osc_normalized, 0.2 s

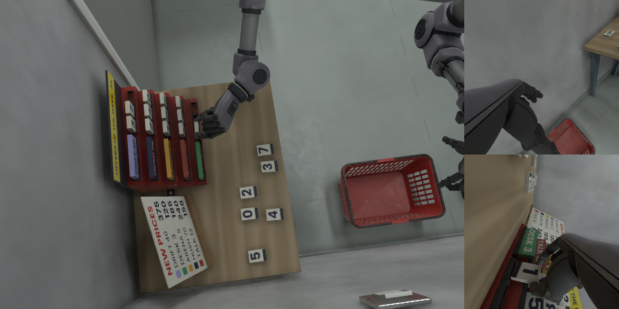R 291 -404 77, 29 -87 -39, 95 20 26, 18, tips 16 23 124, 22 67 126, 5 45 65, -12 42 58, -27 39 53. L 334 257 187, -17 -8 -98, -98 -10 18, 96, tips 15 12 123, 26 -105 124, 5 -106 125, -16 -106 122, -40 -102 103. Base. Camera 590 -262 1101, -22 -3 -98, -13 99 0

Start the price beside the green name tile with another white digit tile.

[-0.008, 0.000, -0.029, 0.002, 0.010, 0.005, 0.94, 0.000, 0.000, 0.000, 0.000, 0.000, 0.000, 0.000, 0.000, 0.000, 0.000, 0.000, 0.000, 0.000, 0.000, 0.000, 0.000, 0.000, 0.000, 0.000, 0.000, 0.000, -1.00, 0.000, 0.000, 0.000, 0.000, 0.000, 0.000, 0.000, 0.000, 0.000, 0.000, 0.000, 0.000, 0.000, 0.000, 0.000, 0.000, 0.000, 0.000]
